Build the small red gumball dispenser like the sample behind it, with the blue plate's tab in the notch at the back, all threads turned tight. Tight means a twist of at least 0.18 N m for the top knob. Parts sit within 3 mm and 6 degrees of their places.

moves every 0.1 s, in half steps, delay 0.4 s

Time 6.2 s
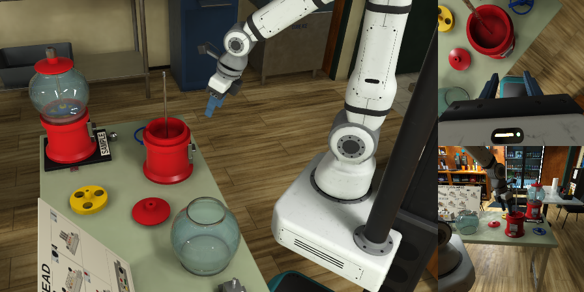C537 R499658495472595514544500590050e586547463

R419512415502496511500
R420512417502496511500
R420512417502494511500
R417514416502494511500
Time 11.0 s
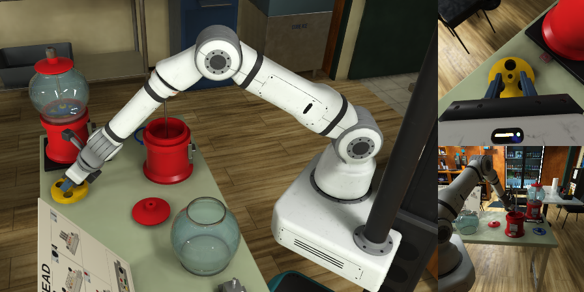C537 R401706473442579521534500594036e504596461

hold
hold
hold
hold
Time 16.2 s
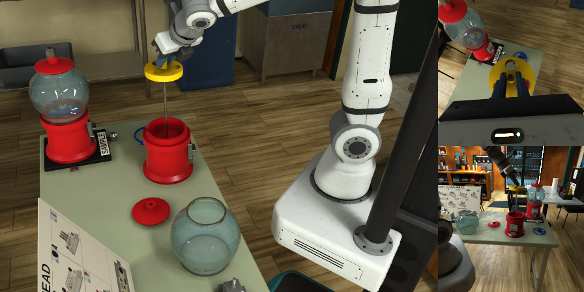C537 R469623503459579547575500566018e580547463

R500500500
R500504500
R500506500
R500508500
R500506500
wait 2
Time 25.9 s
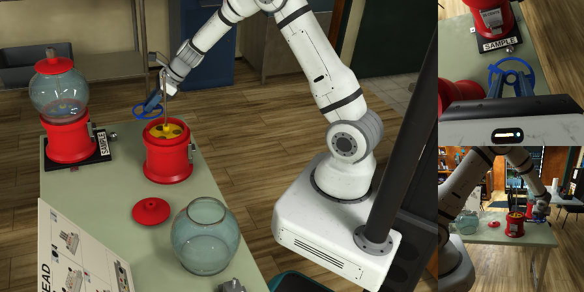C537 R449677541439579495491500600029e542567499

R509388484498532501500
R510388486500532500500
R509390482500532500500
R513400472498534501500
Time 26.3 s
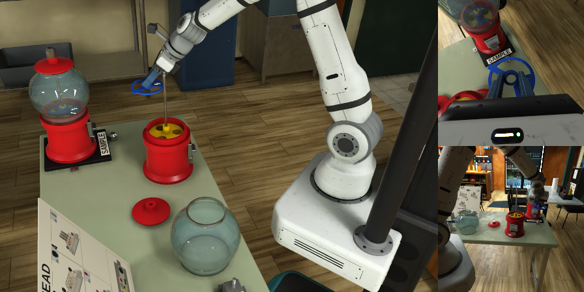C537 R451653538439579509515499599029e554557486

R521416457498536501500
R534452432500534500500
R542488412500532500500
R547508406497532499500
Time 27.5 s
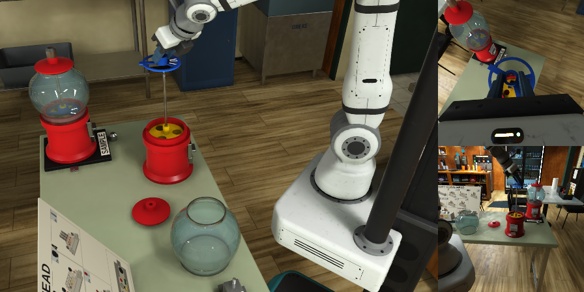C537 R468623504456578544571500570029e581547463

hold
R502512499
R502526496
R501540497
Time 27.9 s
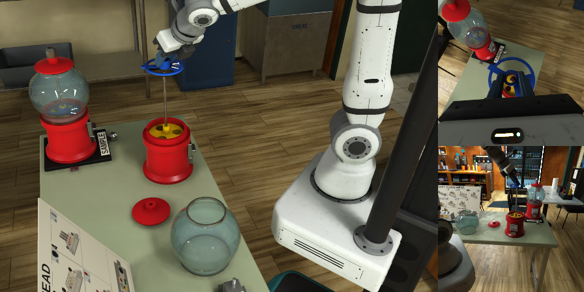C537 R469623502457579544573500569029e581547463

R500550500
R500566500
R500584500
R499596498
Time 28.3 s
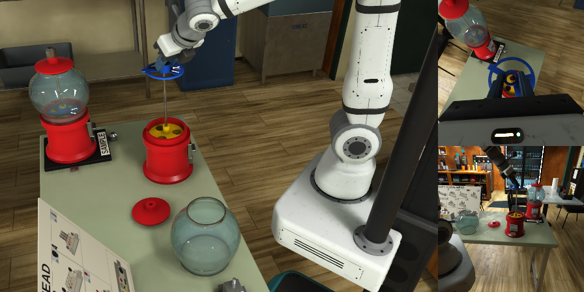C537 R469628502457579545573500569029e580547463

R500600500
R500594500
R500586500
R499568498
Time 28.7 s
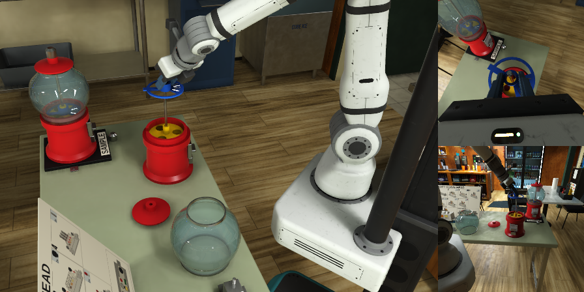C537 R469645502458579545573500569029e572549464

R502548499
R502530499
R500518500
R500510500
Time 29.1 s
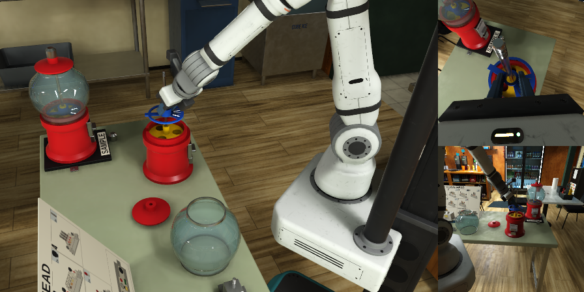C537 R469663502458579545573500569029e560552466

R500502500
hold
hold
hold
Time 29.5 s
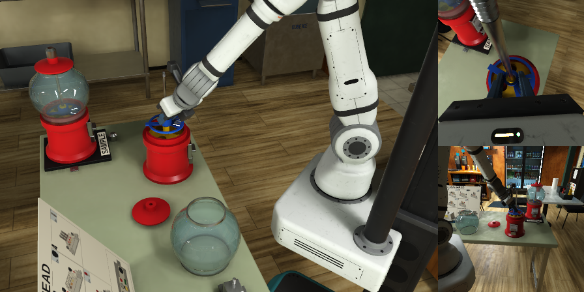C537 R469668502458579545573500569029e556553467

hold
R498500501
R498502504500498500500
R498504504
R499508503
R500510500
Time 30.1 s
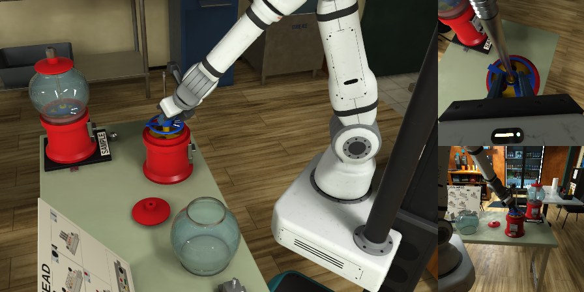C537 R469668502457579545573500569029e556553467

R500510500
R500510500
R500510500
R500510500
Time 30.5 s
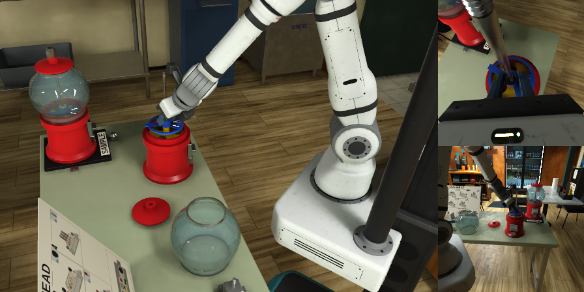C537 R469669503457579544572500569029e555553467

R500510500
R500510500
R500512500
R500512500
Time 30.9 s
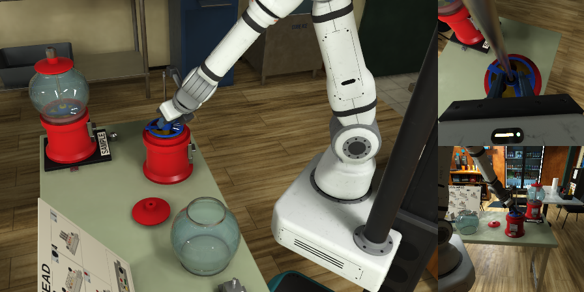C537 R469672503457579544572500569029e553554467

R500510500
R500510500
R500510500
R500508500
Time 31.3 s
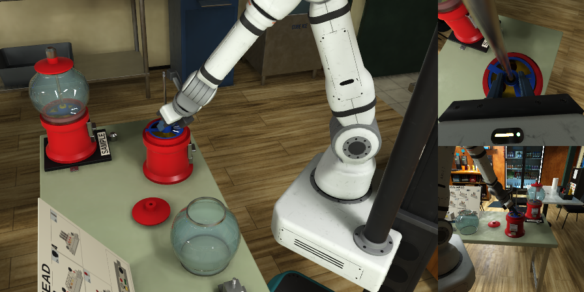C537 R469674503457579544572500569029e551555468

hold
hold
R500502500498500501519
R500500500
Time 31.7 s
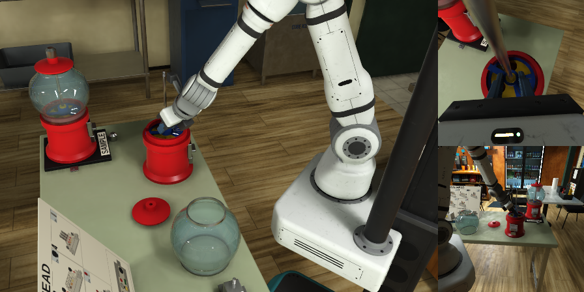C537 R469676503457579545572500569029e550556468

hold
hold
hold
hold
hold
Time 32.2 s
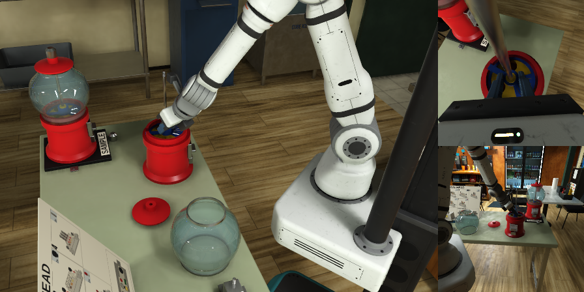C537 R469676503457579544572500569034e550556468

hold
R513476487
R527452472499500498540
R535436455499500498540
R533434442497498495540
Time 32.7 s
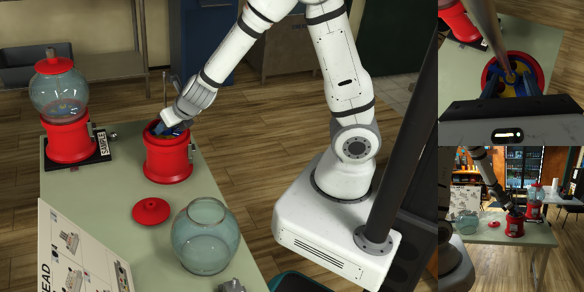C537 R469676503457579544572501569048e550556468

R530436427493498493540
R531438417492496491540
R531446409491496489540
R530456405489496488540
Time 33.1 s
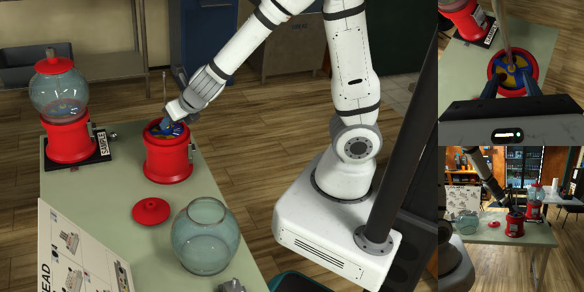C537 R475664494458580543572500570048e564550464

R530472401488496489540
R533490396489496491500
R535508394491496489500
R533520396491496489500
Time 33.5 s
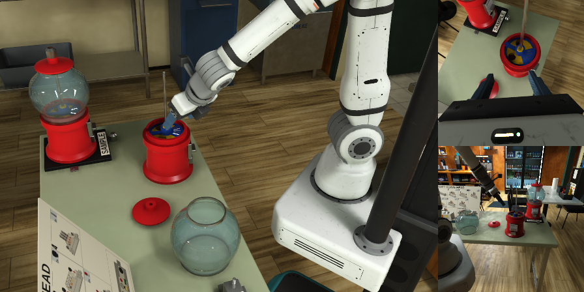C537 R481653475463585537570500572079e578548461

R532526397489496488500
R533528396489496488500
R533530396491496489500
R533530396491496489500
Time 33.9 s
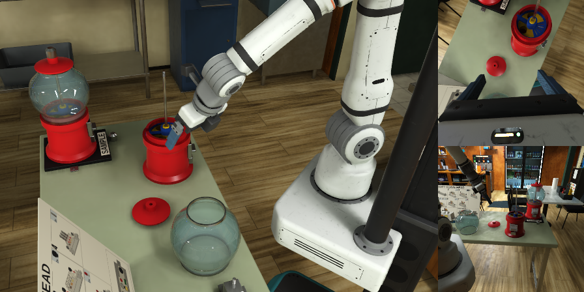C537 R489653453468590530568500573110e581547459

R532528397491496489500
R530528401491498489500
R526524420492498491500
R519516442494498494500
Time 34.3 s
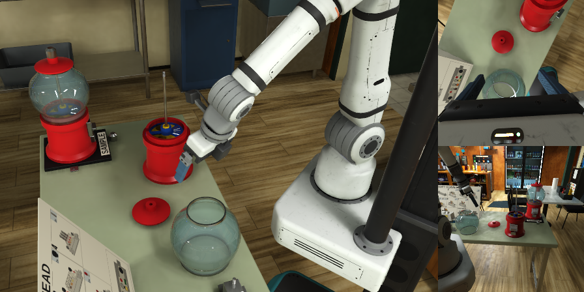C537 R496659432474594523566500575110e577548454

R509508470
R503504491
hold
hold
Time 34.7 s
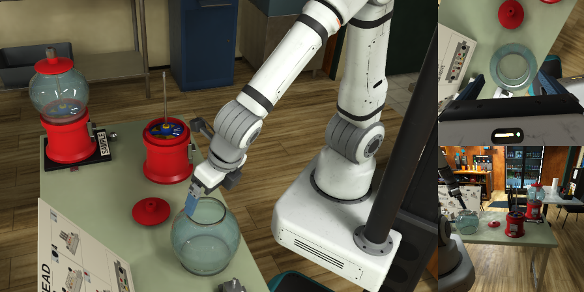C537 R502663415480596518564500577110e572549448

R499516513499500498500
R498532523
R496542527
R495544521
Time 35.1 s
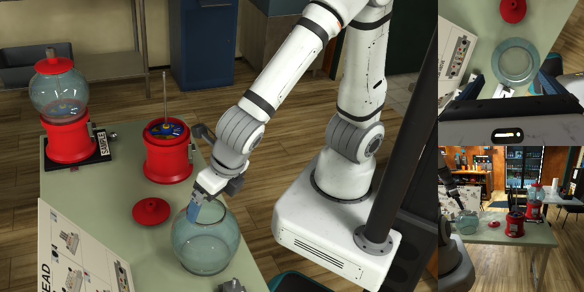C537 R502664413480596517564500577110e572550448

R493540512
R493534507500500500460
R495520503500500500460
R498508501500500500460
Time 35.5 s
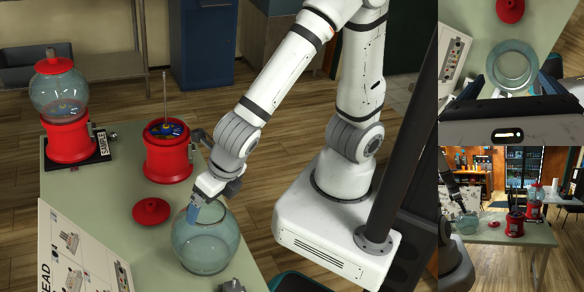C537 R501672418481597517564500577110e568550447

R500500500501500502460
R501500502501500502460
R500500500500500500490
R500500500500500500490
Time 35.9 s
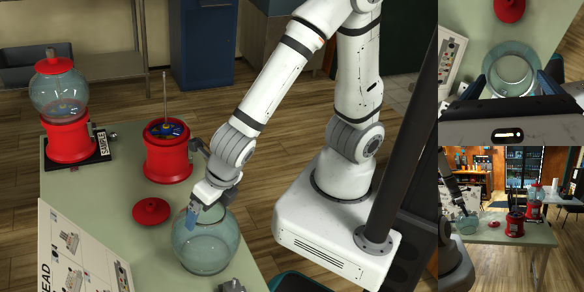C537 R500676419481597517564500577095e565552445

R500500500500500500490
hold
hold
hold
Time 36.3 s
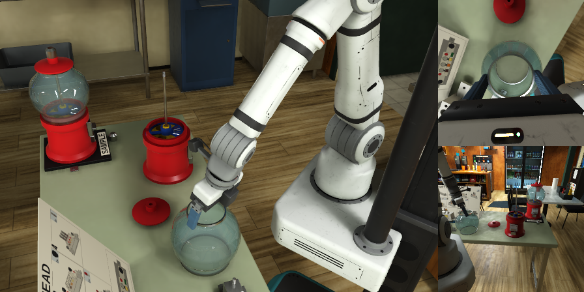C537 R500676419480597517564500577091e565552445

R499470506
R496438512
R490414531
R482408548498498501500
R479406558
R478406561501498502500
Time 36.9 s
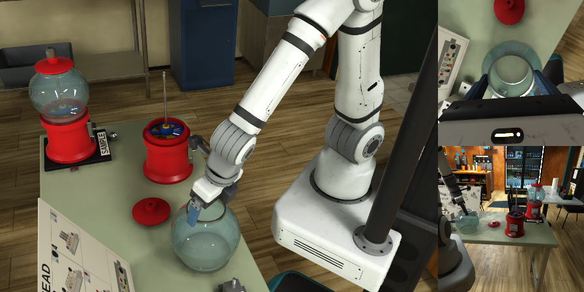C537 R500670420481597517564499577091e569550448

R478408561
R477408559
R477408559501498502500
R479408558
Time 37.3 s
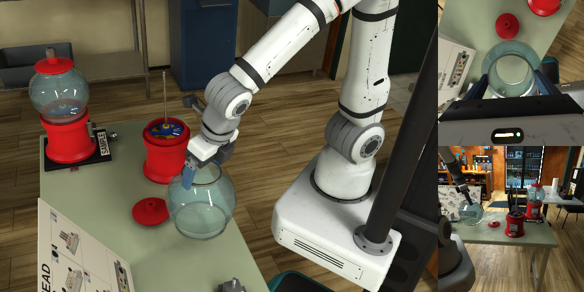C537 R496651432480597516563500578091e580547457

R480408559502498499500
R477408559
R477408559501498502500
R479408558
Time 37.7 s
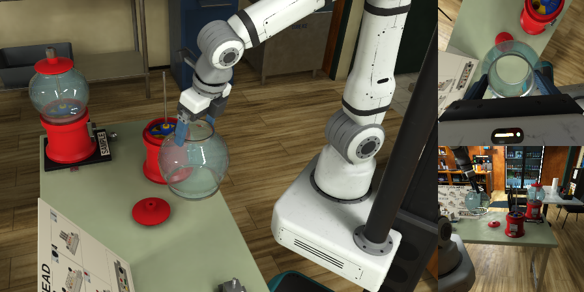C537 R491632444480597516562500578091e588547461

R480408559501498502500
R478410561
R476412562
R475416567
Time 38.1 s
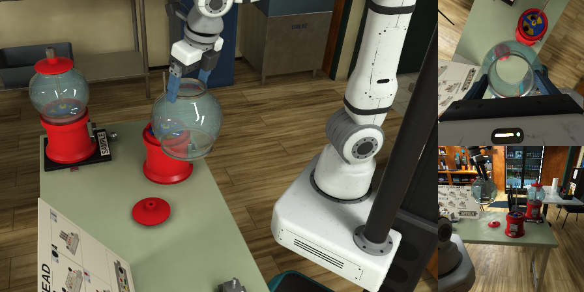C537 R487612456479597515561500579091e590547462

R470432578503498501500
R465452588
R462472598500498500500
R463492599500498500500
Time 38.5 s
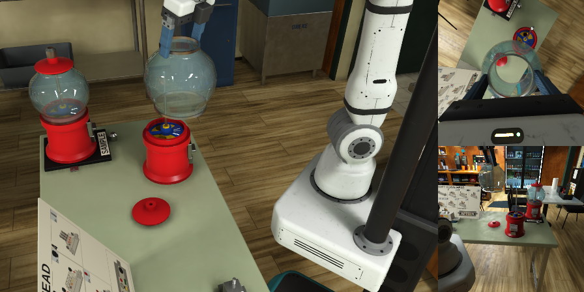C537 R482593470479597515560500580091e586547462

R468528589
R475560570503498501500
R484586547
R490600528500498500500
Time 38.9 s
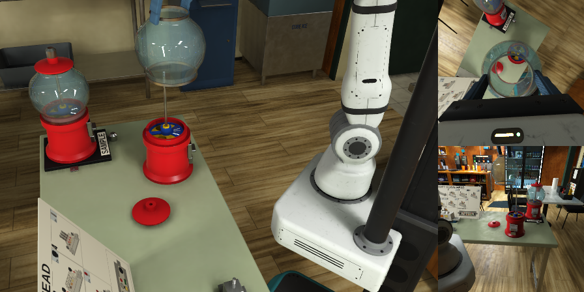C537 R474587490479597514559500581091e576548464

R495608513
R498610504
R500608500
R501600497
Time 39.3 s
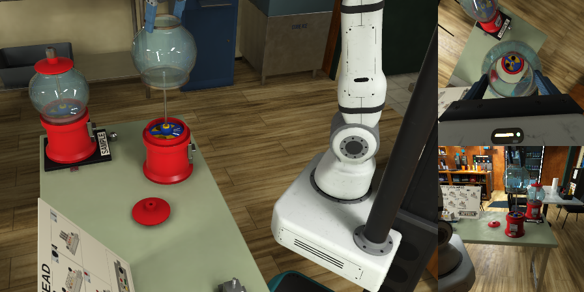C537 R470603501479597515558500582091e572549467

R502578499
R502556499
R502534499
R502522499
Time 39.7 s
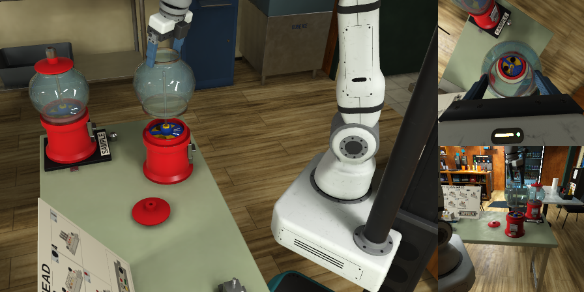C537 R469626502479597515558500582091e569549468

R500510500
hold
hold
hold
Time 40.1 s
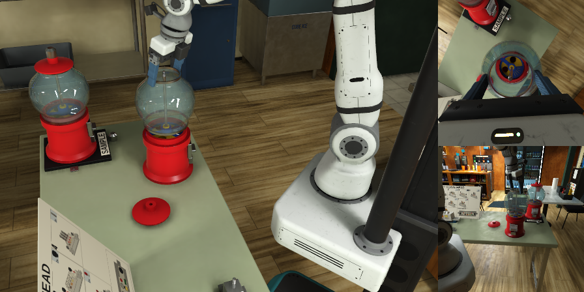C537 R469636502479597515557500582091e567550468

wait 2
R502502499
R501504497
R501506497
R499508498
R500508500
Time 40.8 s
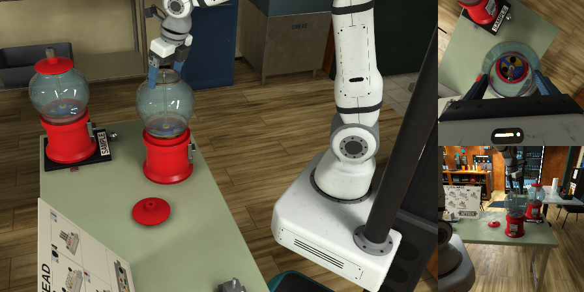C537 R469636502479597515558500582091e567550469

R500508500
R502510499
R502510499
R500508500
